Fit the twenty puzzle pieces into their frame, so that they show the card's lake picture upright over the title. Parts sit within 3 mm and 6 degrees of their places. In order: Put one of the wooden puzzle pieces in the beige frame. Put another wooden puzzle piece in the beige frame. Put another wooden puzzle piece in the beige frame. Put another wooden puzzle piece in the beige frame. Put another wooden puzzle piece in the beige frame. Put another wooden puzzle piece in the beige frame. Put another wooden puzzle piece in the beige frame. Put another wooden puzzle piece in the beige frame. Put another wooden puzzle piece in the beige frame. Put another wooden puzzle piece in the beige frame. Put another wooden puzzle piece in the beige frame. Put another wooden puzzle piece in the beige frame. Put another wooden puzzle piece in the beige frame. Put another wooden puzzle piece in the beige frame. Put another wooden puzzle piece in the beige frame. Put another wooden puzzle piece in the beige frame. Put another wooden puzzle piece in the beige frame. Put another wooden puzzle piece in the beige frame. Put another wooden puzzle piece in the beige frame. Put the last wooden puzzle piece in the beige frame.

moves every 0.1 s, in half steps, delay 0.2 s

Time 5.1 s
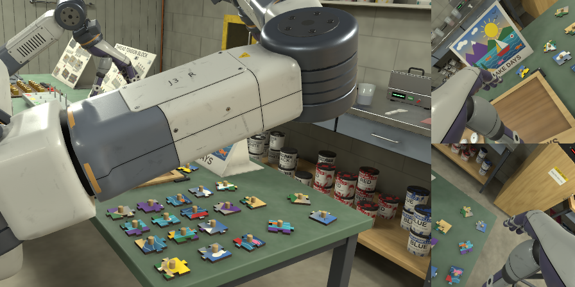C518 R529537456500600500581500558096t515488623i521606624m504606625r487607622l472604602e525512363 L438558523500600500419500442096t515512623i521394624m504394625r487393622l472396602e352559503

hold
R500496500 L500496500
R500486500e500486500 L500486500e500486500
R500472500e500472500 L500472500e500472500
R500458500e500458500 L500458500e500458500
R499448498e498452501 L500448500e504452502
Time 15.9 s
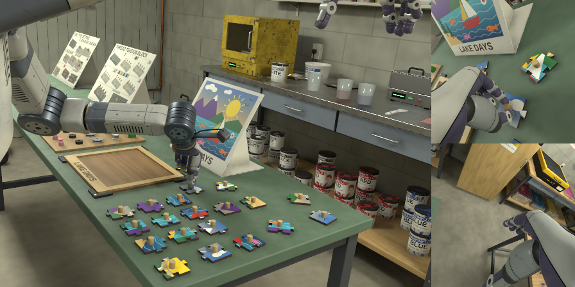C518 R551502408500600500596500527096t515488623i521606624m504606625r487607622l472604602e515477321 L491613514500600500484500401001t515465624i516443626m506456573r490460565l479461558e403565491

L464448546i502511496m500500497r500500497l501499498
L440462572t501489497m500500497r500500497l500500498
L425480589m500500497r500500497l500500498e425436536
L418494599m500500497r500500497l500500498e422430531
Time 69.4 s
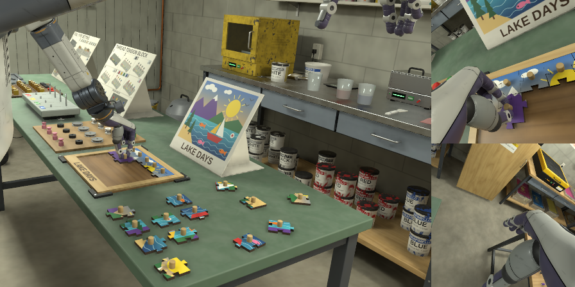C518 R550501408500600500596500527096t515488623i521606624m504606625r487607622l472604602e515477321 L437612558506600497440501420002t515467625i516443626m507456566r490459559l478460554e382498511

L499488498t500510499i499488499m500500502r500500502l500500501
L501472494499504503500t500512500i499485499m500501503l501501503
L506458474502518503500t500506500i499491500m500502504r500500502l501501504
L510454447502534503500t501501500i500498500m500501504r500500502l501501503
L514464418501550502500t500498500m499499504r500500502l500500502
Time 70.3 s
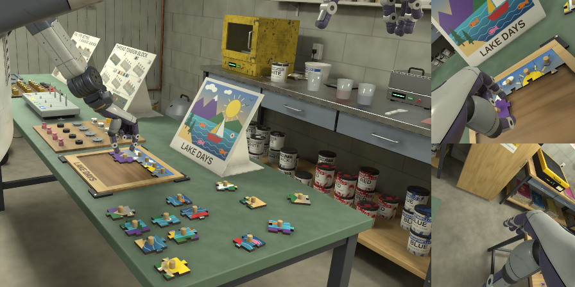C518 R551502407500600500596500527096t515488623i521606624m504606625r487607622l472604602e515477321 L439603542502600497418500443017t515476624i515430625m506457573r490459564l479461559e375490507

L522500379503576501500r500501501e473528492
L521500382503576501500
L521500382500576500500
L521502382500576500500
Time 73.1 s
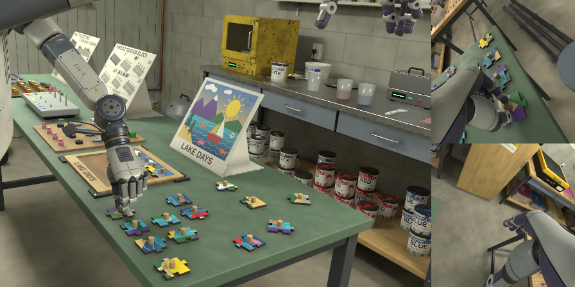C518 R551502408500600500596500527096t515488623i521606624m504606625r487607622l472604602e515477321 L452614473500600500442500581001t515465624i516442625m506456573r490460565l479461559e385509512

L498458516t501491498i501508498m500500497r500500497
L495450539500498500500t501490497i501509497m500500497r500500497l501499498
L492456571498496501500t501490497i501510496m500500497r500500497l501500498e462474490
L491472600498496501500i501511496m500500497r500500497l500500498e467488491
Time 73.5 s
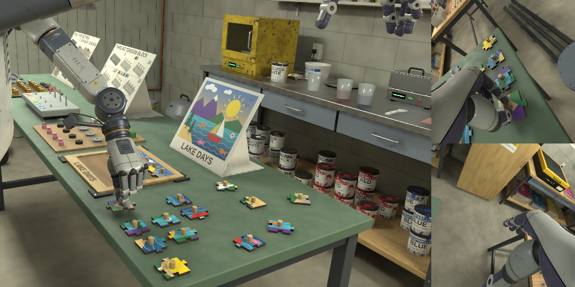C518 R551502408500600500596500527096t515488623i521606624m504606625r487607622l472604602e515477321 L452607476500600500442500581000t515464624i516442625m506456569r490460561l479460556e381505511

L489488616500496500500
L489498626500494500500t501491498i502508498m500500497r500499498l500500498
L488500624500494500500t500492498i501507498m500500497r500499498l500499498
L489500623500494500500t500496499i500504499m500499498
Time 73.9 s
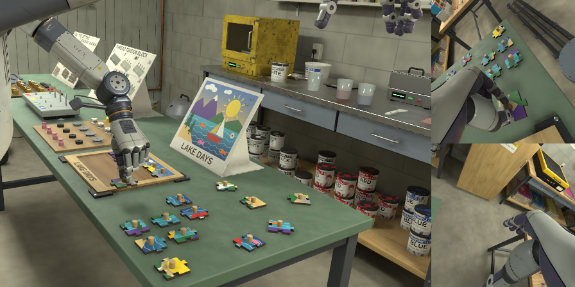C518 R550501408500600500596500527096t515488623i521606624m504606625r487607622l472604602e515477321 L450603498500600500439500579000t515464624i516442625m506456566r490460558l479460554e376503509

L489500623i500505498m500499500r499499500l500499500
L488502622502496499500m500500502
L488502622502494499500r500499501
L489506619501494502500i501504499r500500501l501500501
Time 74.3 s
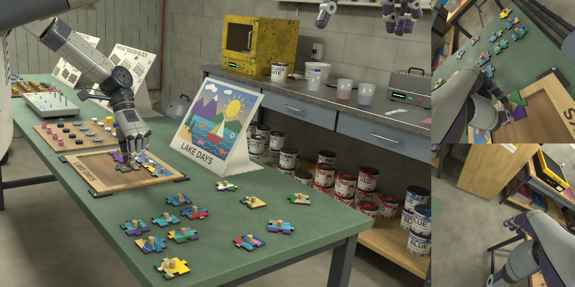C518 R550501408500600500596500527096t515488623i521606624m504606625r487607622l472604602e515477321 L447603523501600500436501577001t515465624i516442625m506455565r490458557l478459553e380505511

L491514605501496502500t501494498i501505498
L492526578501496502500t501493498i501507498
L494532548t501492498i501508498m500500499r500499499l500500499
L497528521t501491497i501509497m500499498r500499498l500499498
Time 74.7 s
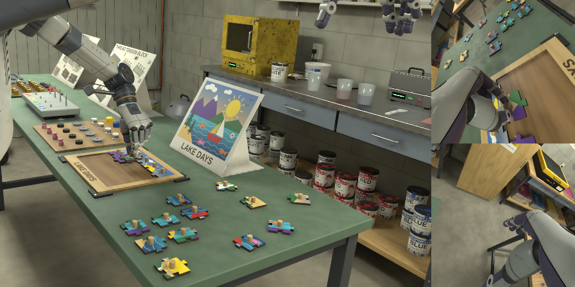C518 R550501408500600500596500527096t515488623i521606624m504606625r487607622l472604602e515477321 L445605542501600499434501575001t515464624i516442625m506456566r490458558l479459553e388510513

L499520506t501495498i501506498
Lt501496499i501505499m500500501r499500500l501500500
Li501504499r500500501l500501501
Lr500500502l500501502
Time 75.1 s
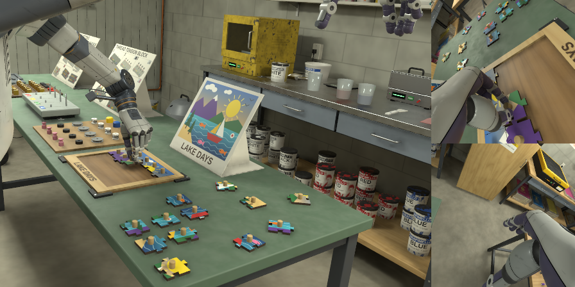C518 R550502408500600500596500527096t515488623i521606624m504606625r487607622l472604602e515477321 L444610547500600500433500575001t515465624i516442625m507455564r490458557l479458552e394515513

Lm500500501
hold
L499504503497502499500
L499506506495504496500
L501508504
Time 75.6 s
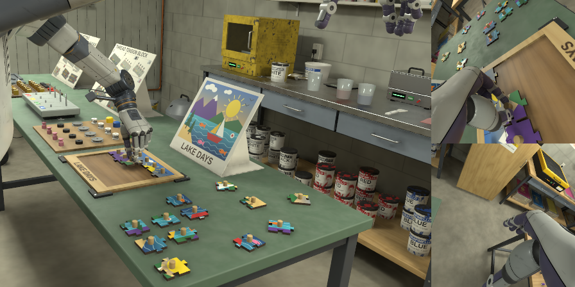C518 R550502408500600500596500527096t515488623i521606624m504606625r487607622l472604602e515477321 L444610547500600500433500575001t515465624i516442625m507455566r490458559l478459554e395516513

L501508502497502499500
L500508500
L502510499
L500506500
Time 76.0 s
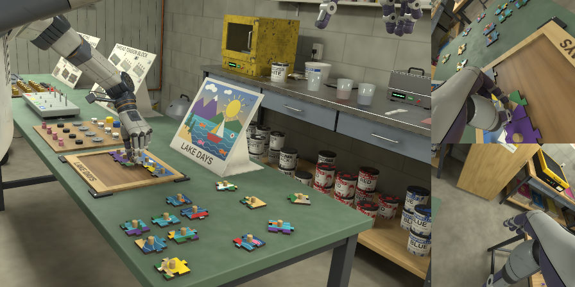C518 R551502408500600500596500527096t515488623i521606624m504606625r487607622l472604602e515477321 L444611547501600497435503576001t516465624i516442625m507455566r490458559l478459554e397518513

hold
hold
L500502500t500498499i500502499
L500504500t500501500i500501500
